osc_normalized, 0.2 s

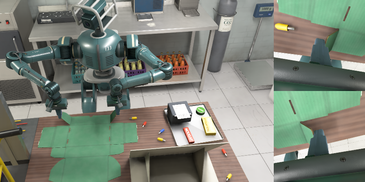R 422 -232 61, 1 1 -100, 0 -100 -1, 0. L 416 106 63, 0 1 -100, 1 -100 -1, 0. Base. Camera 1497 157 1132, -77 4 -64, 6 100 0

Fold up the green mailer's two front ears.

[-0.001, 0.214, 0.019, 0.000, 0.000, 0.000, 0.99, -0.001, -0.217, 0.021, 0.000, 0.000, 0.000, 0.99, 0.000, 0.000, 0.000]
